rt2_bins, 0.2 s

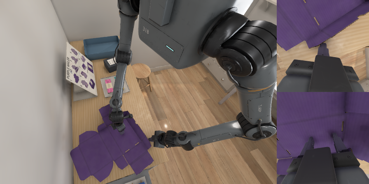R 296 -14 15, 0 0 -100, 1 -100 0, 66. L 169 183 41, 20 -40 -89, -69 -70 16, 0. Base. Camera 423 295 930, -38 -44 -81, -80 60 6

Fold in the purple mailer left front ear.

0 128 128 128 128 128 128 75 128 128 126 128 128 128 255 128 128 128
